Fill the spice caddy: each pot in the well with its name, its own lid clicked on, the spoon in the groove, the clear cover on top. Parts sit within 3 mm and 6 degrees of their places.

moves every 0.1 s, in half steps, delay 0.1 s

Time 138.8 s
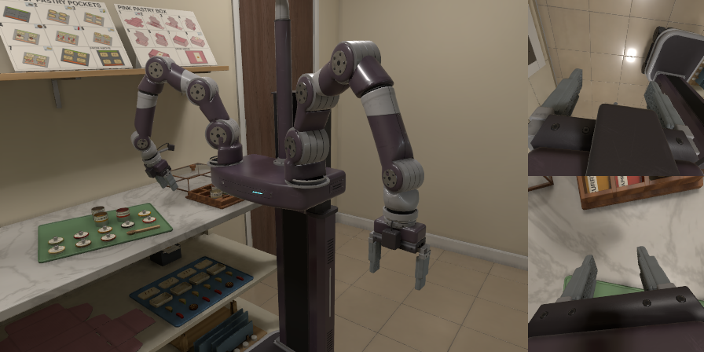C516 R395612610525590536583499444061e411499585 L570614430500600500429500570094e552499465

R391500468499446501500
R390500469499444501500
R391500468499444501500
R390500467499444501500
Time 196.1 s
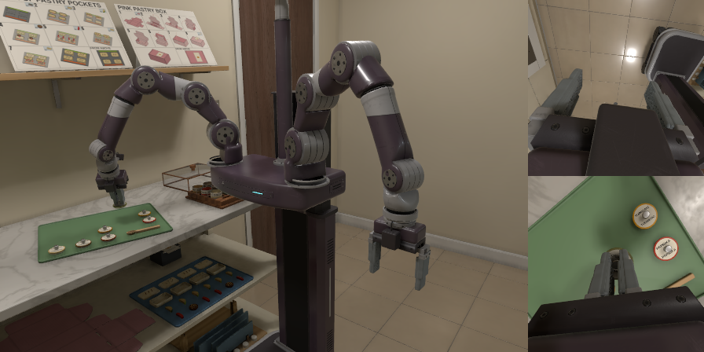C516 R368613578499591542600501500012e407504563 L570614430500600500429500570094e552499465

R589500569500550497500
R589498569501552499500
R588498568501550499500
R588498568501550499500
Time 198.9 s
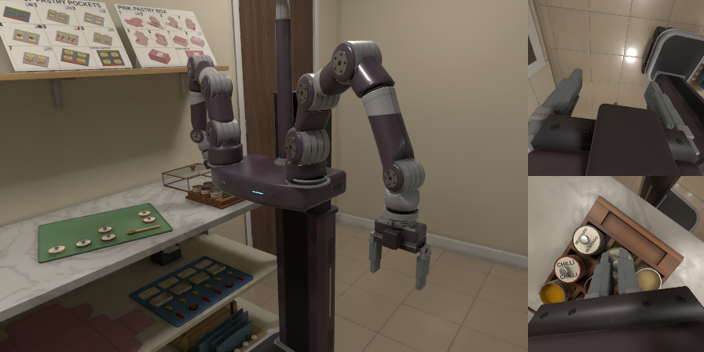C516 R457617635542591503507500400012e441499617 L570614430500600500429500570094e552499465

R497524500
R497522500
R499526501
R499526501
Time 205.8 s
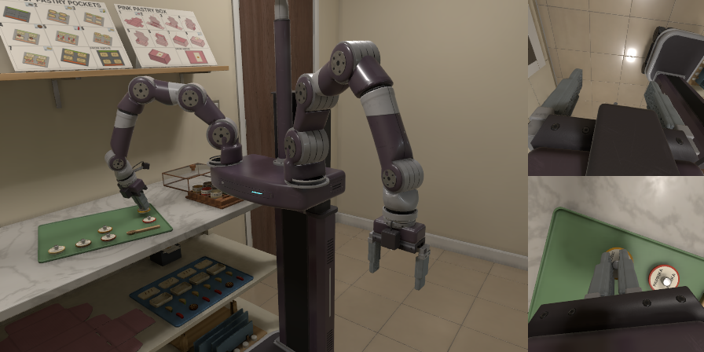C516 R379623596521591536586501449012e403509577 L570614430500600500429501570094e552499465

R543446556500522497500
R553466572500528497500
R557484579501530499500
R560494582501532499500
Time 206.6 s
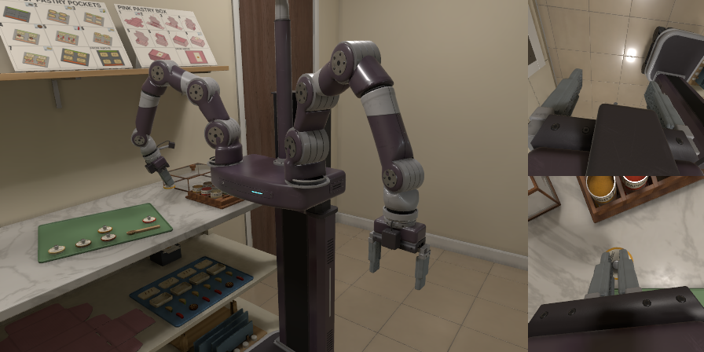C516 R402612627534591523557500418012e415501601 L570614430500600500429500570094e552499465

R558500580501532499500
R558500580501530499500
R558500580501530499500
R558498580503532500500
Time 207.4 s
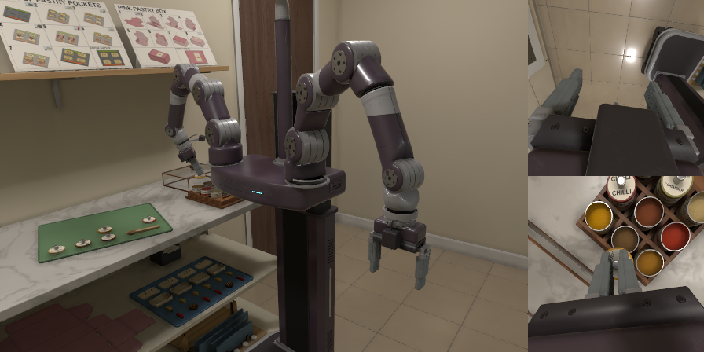C516 R428612661541591504512499401012e429505625 L570614431500600500429500570094e552499465

R517500523501510499500
hold
R499498499501500499500
R499498499
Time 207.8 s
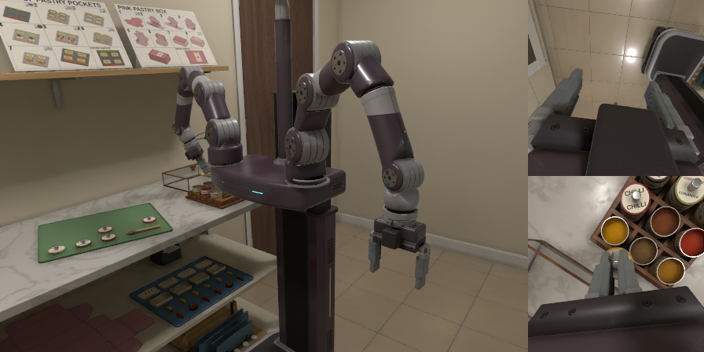C516 R431612666542591503506500400012e430507628 L570614431500600500429501570094e552499465

R504500499
R528502500
R550502501
R558506501
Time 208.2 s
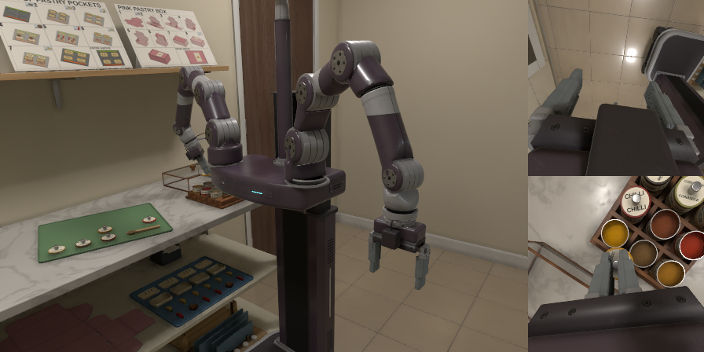C516 R435613666542591503506500400012e433506628 L570614431500600500429501570094e552499465

R552514498
R528520500
R508522500
R499522499501500499500
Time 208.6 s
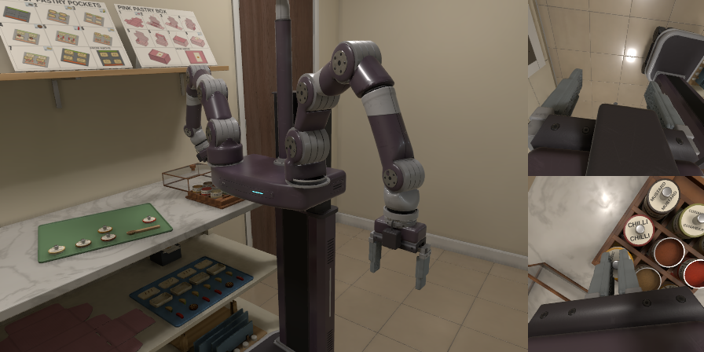C516 R444616666542591503506500400012e436507630 L570614431500600500429500570094e552499465

R499524499
R499524499
R499524499
R499526499
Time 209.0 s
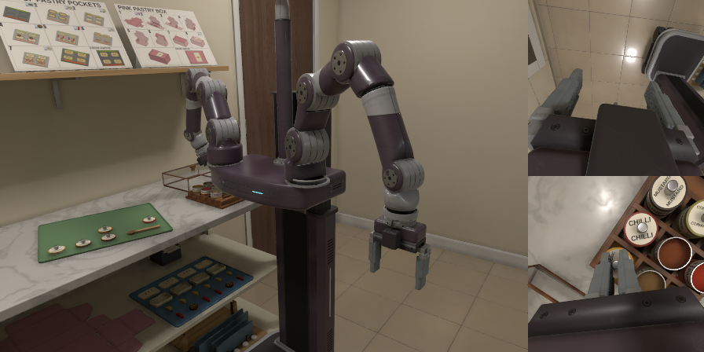C516 R444619666543590504506501400012e435510632 L571614430500600500429500570094e552499465

hold
hold
R499522499
R500510500
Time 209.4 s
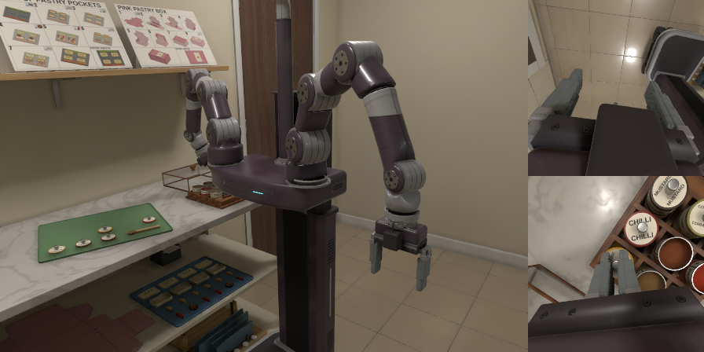C516 R444619666543590504506501400012e435510632 L571615430500600500429500570094e552499465

R500498500
R499488499
R499480499500500497500
R494478497500500489500
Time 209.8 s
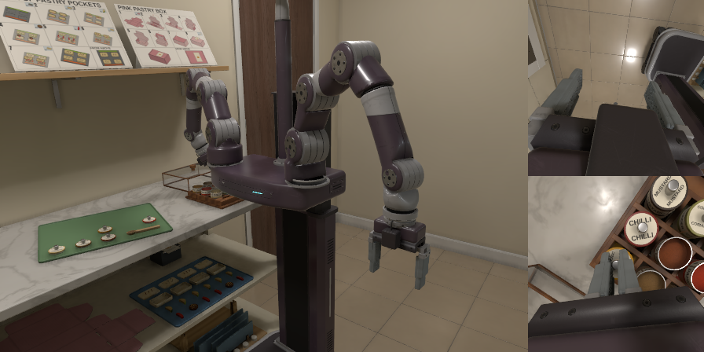C516 R444618666543590503507500400012e436508630 L570614431500600499429501570094e552499466

R490484499501500482500
R492492500501500487500
hold
hold
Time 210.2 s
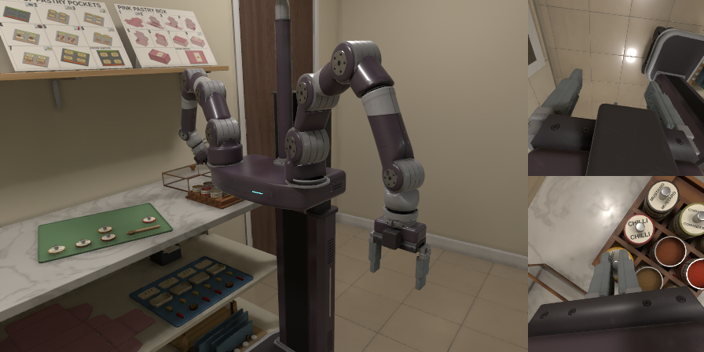C516 R443615666551586503506500400012e432509630 L570614431500600500429501570094e552499465

hold
hold
hold
R499500496
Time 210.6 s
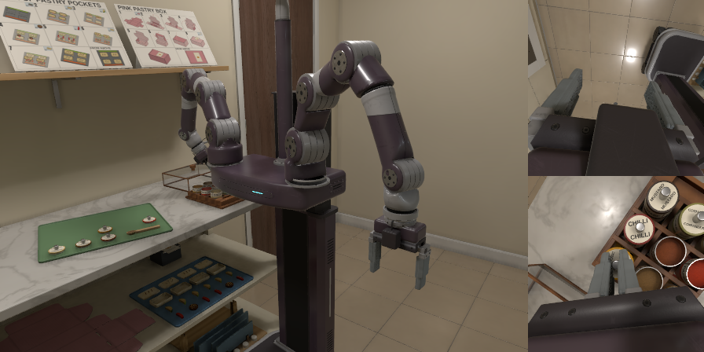C516 R443615666551586503506500400012e432509630 L570614431500600500429501570094e552499465

hold
hold
hold
R503506497499500510500
R508514497499500518500
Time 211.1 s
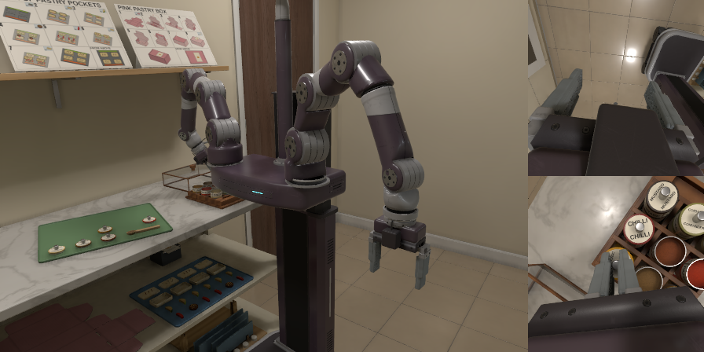C516 R443616666550587504507501400012e433509630 L570614431500600500429501570094e552499465

R507514499499500516500
R501510499
R499506499
R499502499499500499512
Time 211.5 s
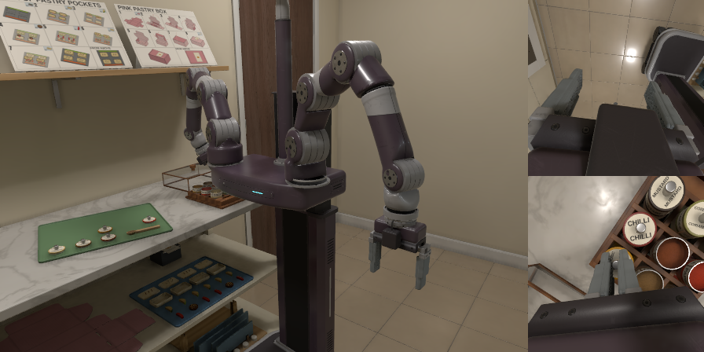C516 R444619666542591503507500400012e436509631 L570614431500600500429500570094e552499465

R499500499
hold
hold
R499494499
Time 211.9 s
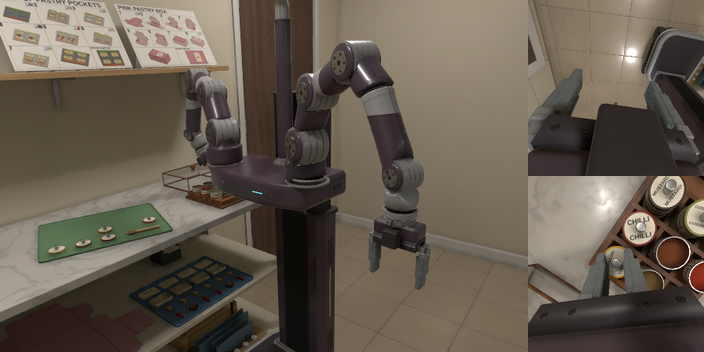C516 R444619666543590502507500400024e435509631 L570614431500600500429501570094e552499465

R493472490503496500500
R486450477501490499500
R470452451500482500503
R456466428500472500505
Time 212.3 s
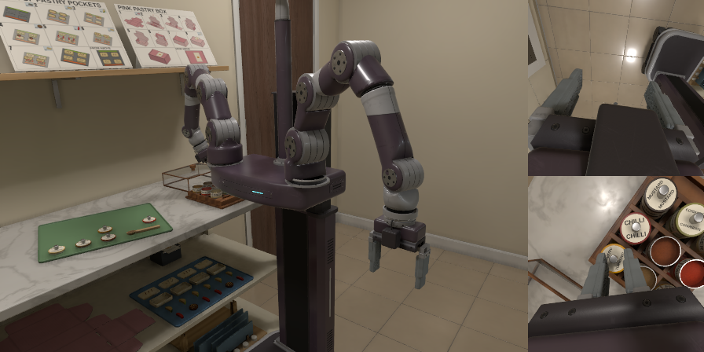C516 R441612662542590506512501401024e435501623 L570614431500600499429501570094e552499465

R449480415499466499500
R444492411497464500507
R444500408497464500500
R443502410497464500508
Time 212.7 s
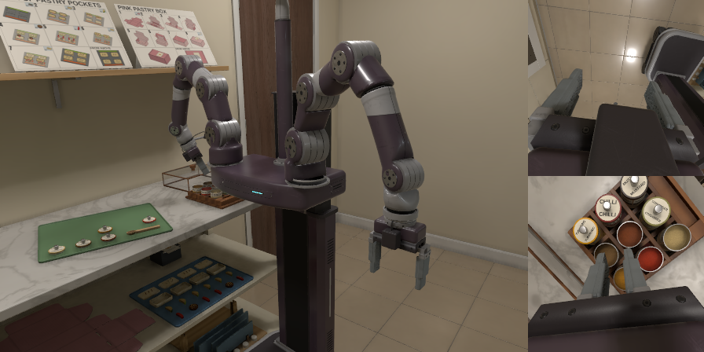C516 R429608643540590517538501407031e429496608 L570614430500600500429501570094e552499465

R442502408497464500500
R442500408499464501500
R443500410499464501500
R443502410497464500505
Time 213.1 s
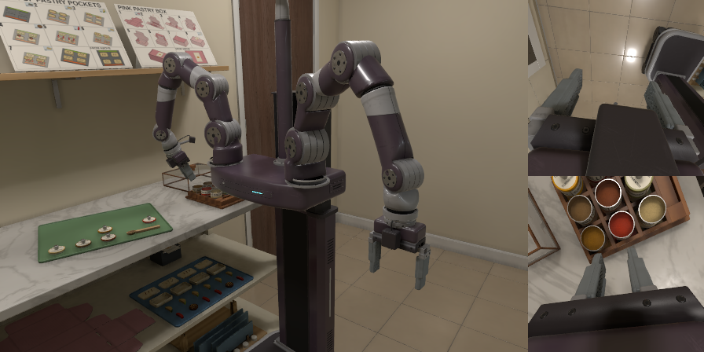C516 R416608623533590528562501422034e423494593 L570614430500600500429501570094e552499465

R442502408497464500500
R440502410497464500500
R440502410497464500500
R440502410497464500505
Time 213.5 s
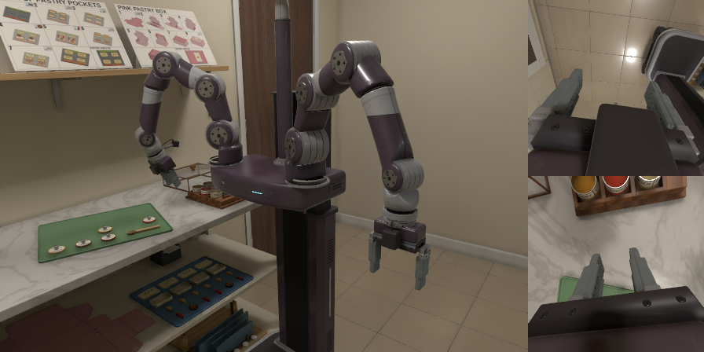C516 R403608603525590536581501442039e418495578 L570614430500600500429501570094e552499465

R442502408496464501500
R442500408496464501500
R442500408497464500500
R440502410497464500505
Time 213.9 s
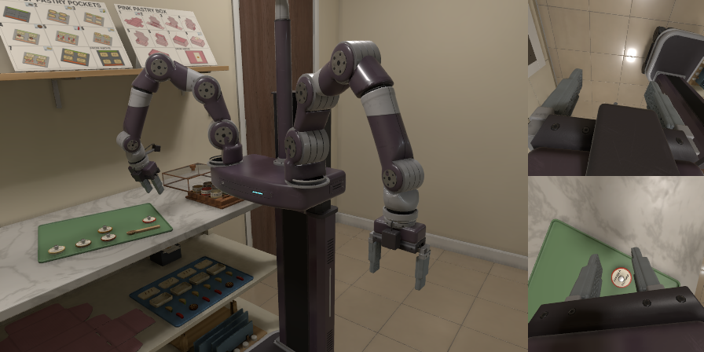C516 R390608582514590541594501466044e415497565 L570614430500600500429501570094e552499465

R439502408497464500500
R439502408497464500500
R440502407497462500500
R440506407499462501504
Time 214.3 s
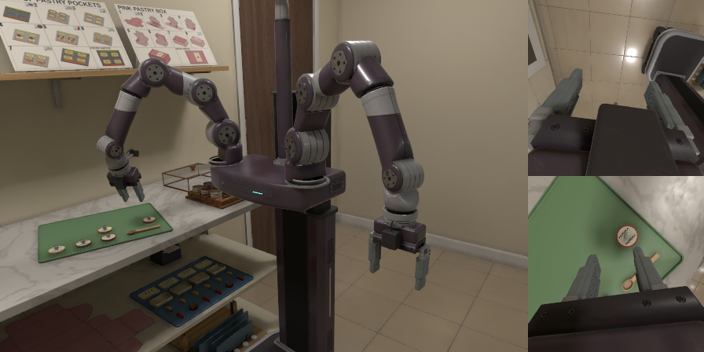C516 R377608562503590543600500494049e413502553 L570614430500600500429501570094e552499465

R442518411499464501500
R447532420497468500500
R464544445499478501500
R481546473499488501500
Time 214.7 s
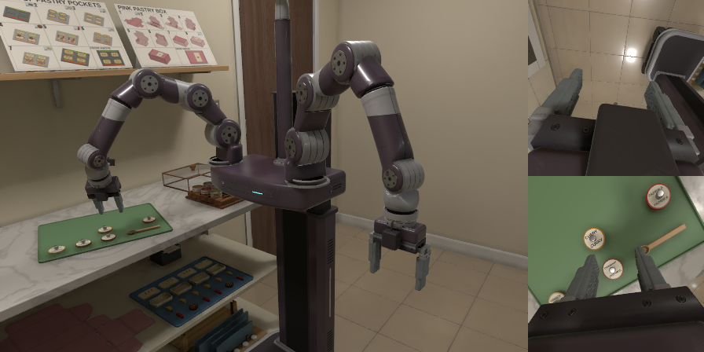C516 R365613543492590542598500519053e408512543 L570614430500600500429500570094e552499465

R493530490
hold
hold
hold
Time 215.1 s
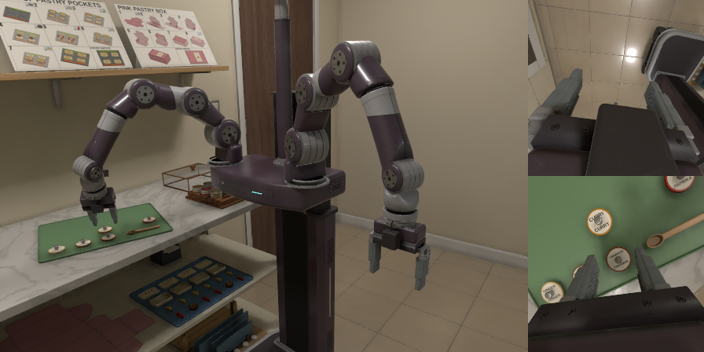C516 R363619541491590542598500522053e407515541 L570614430500600500429500570094e552499465

hold
hold
R499498504
R500498506
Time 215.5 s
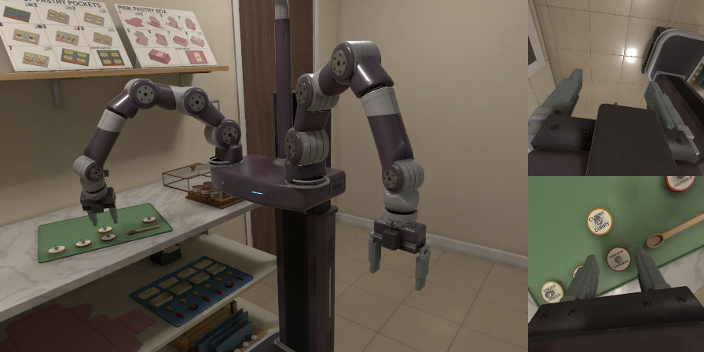C516 R363619541490590542598500522053e407515542 L570614430500600500429500570094e552499465

hold
hold
hold
R500514503500500500493
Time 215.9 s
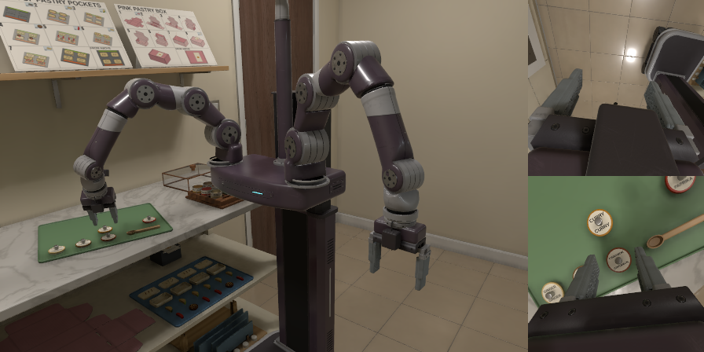C516 R363619541490590542598500522053e407515542 L570614430500600500429500570094e552499465

R500530503500498500484
R500536503
R500536503499500499493
R500534503
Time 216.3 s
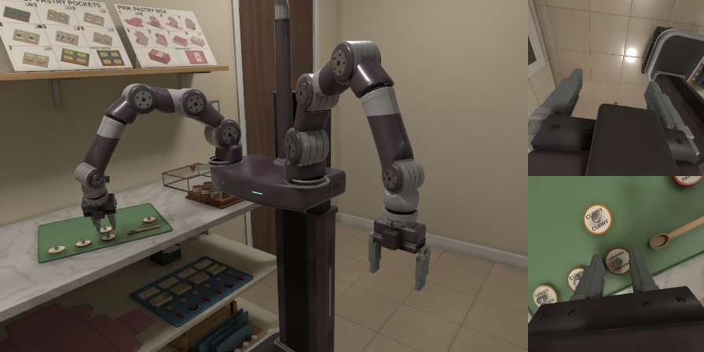C516 R363626541491591542597499522030e405520540 L570614430500600500429500570094e552499465

R500528503499500501500
R501516504
hold
hold
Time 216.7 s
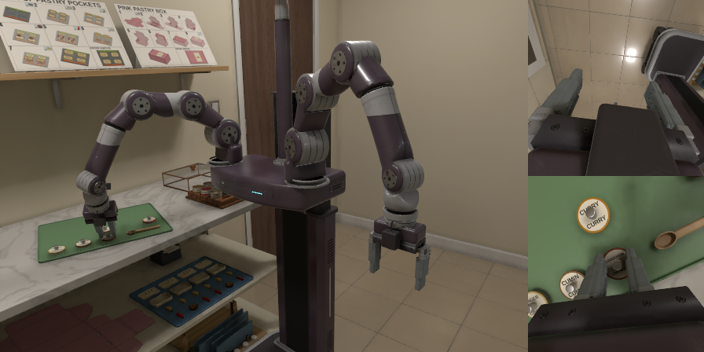C516 R363630541490591541597500522030e404523540 L570614430500600500429500570094e552499465

hold
R500498500500500500470
hold
hold
hold
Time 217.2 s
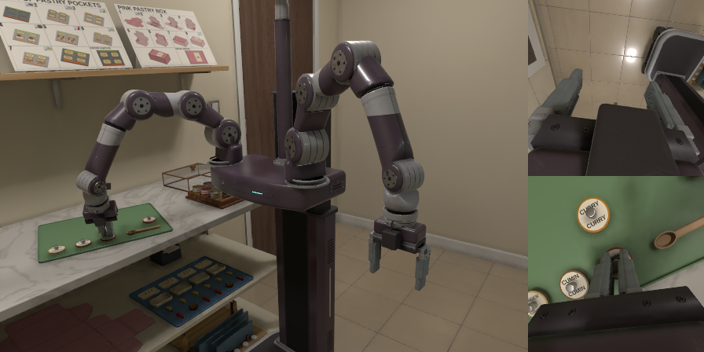C516 R363630541490591541597500522012e404523540 L570614430500600500429500570094e552499465

R501494504
R503470506500502500500
R507442513500504500500
R520428531500514500500
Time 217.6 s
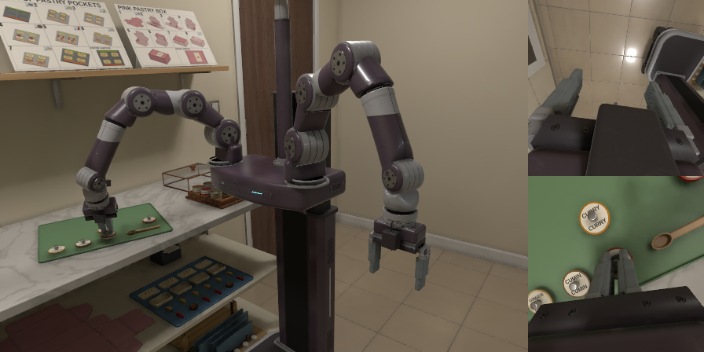C516 R363624542491591541598501521012e406518542 L570614430500600500429500570094e552499465

R534430554501524499500
R547450575501534499500
R556474589501542499500
R560490596501544499500
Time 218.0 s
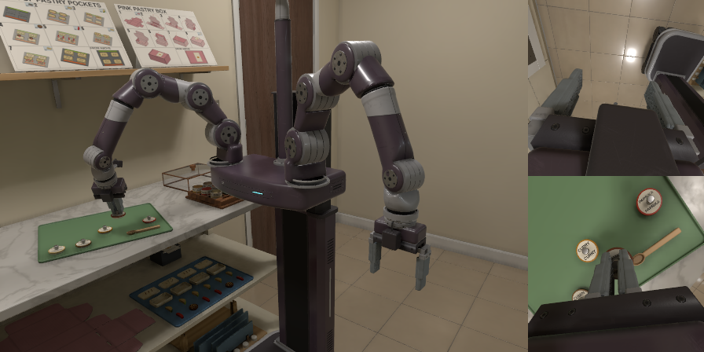C516 R373613557501591542600501497012e410506551 L570614430500600500429500570094e552499465

R561496594501544499500
R564498594501544499500
R564498594501544499500
R563498593501546499500
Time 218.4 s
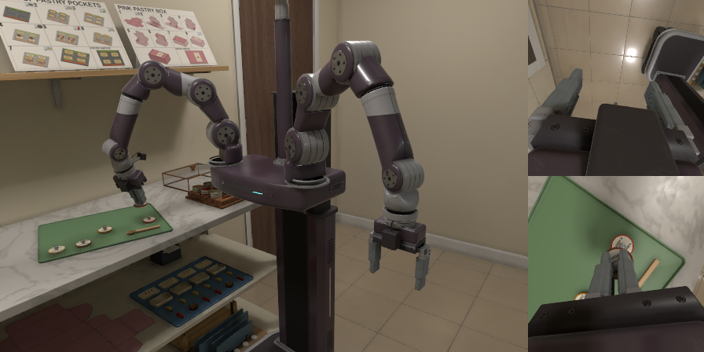C516 R387613578515591539593500464012e412501564 L570614430500600500429500570094e552499465

R563498593501546499500
R563498593501544499500
R563498593501544499500
R561500592501544499500
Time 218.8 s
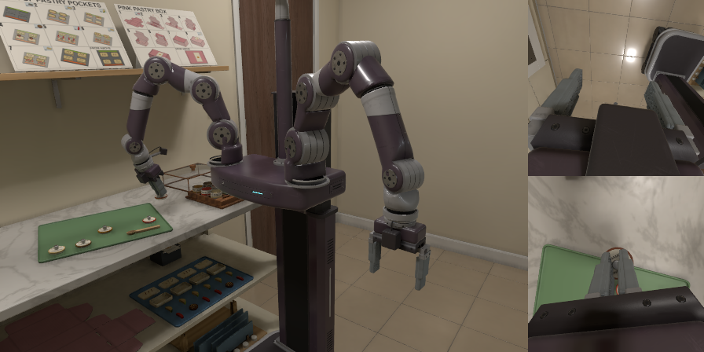C516 R401612598527591531576499435012e415498579 L570614430500600500429500570094e552499465

R561500592503544500500
R561498592503544500500
R560498590501542499500
R560498590501544499500
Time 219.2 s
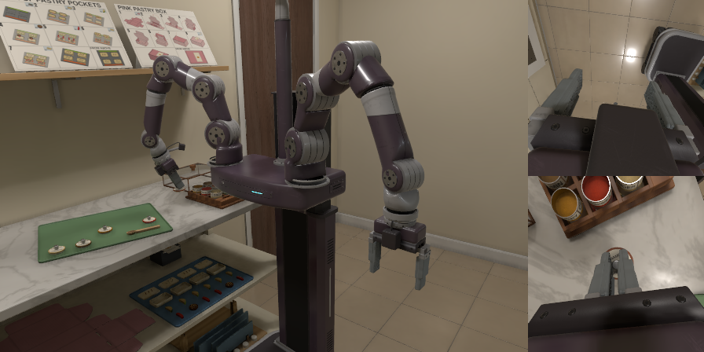C516 R414613618536591520550499413012e419497595 L570614430500600500429500570094e552499465

R560498590503544497500
R558498589503542497500
R556500586503542500500
R547500572503536500500
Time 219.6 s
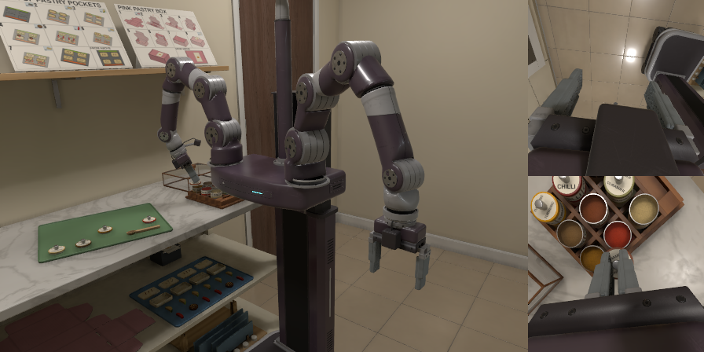C516 R427613637541591507519499402012e427499611 L570614430500600500429500570094e552499465

R534498554503526497500
R517498528
R506500508501504499500
hold
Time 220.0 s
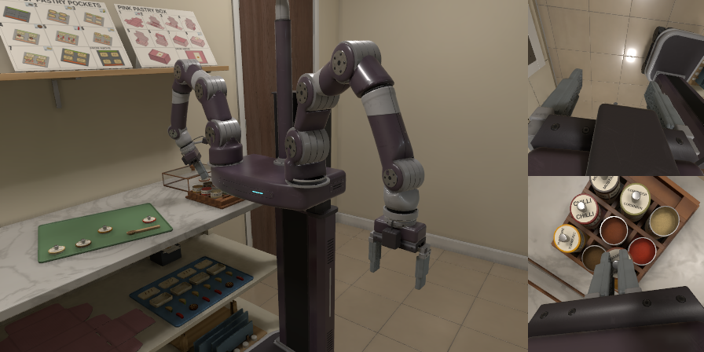C516 R432613644542591503507500400012e429500617 L570614431500600500429500570094e552499465

hold
hold
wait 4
R527500498
R552502501
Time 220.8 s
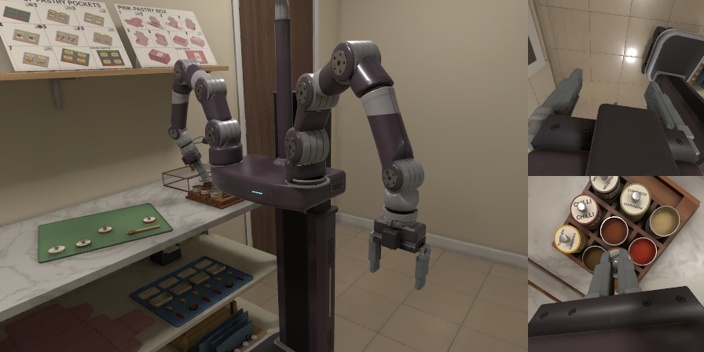C516 R433613644543590503507500400012e431500617 L570614430500600500429501570094e552499465

R559508503
R552512501
R531518500
R508522500
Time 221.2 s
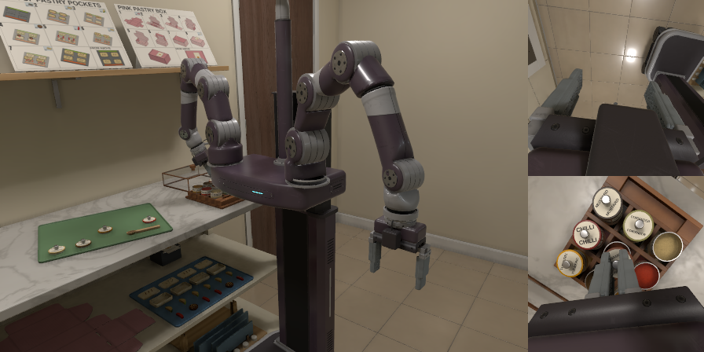C516 R445615645542591502506500400012e436500620 L570614431500600500429500570094e552499465

R500526500
R499524499501500501500
R499522499
R501528499
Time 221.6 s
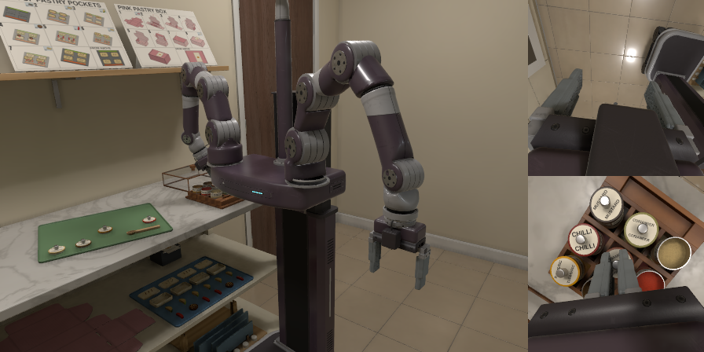C516 R445619645542591503506501400012e434504621 L570614430500600500429500570094e552499465

R500526500
R497502503500500500500
hold
hold
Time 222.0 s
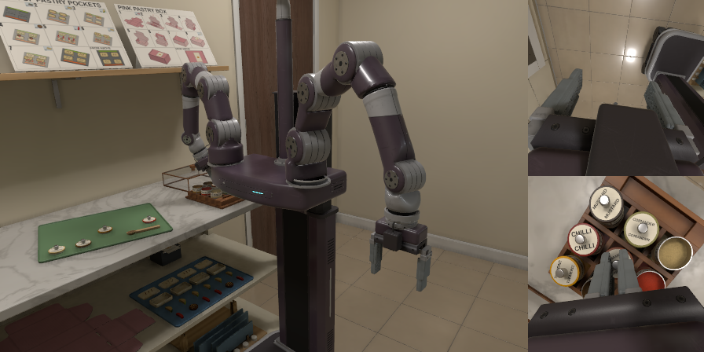C516 R445620645542591504507501400012e434504621 L570614430500600500429500570094e552499465

R497502500500500500500
hold
hold
R500494500
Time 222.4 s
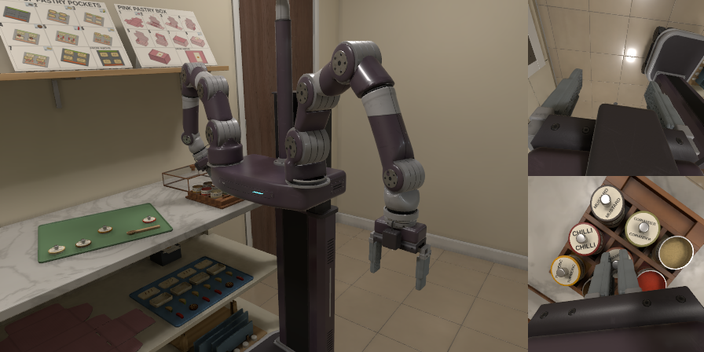C516 R445620645542590504506501400012e434504621 L570614430500600500429500570094e552499465

R500484500497500500500
R496480499499500490500
R490484499501500482500
R490492499501500484500
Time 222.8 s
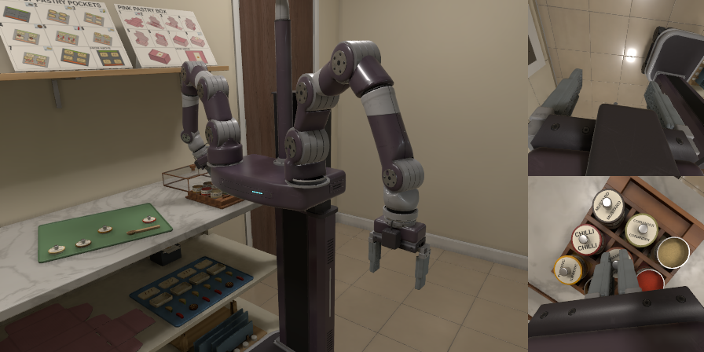C516 R445617645547588503507500400012e432503620 L570614431500600500429500570094e552499465

hold
hold
hold
R506506500500500511500
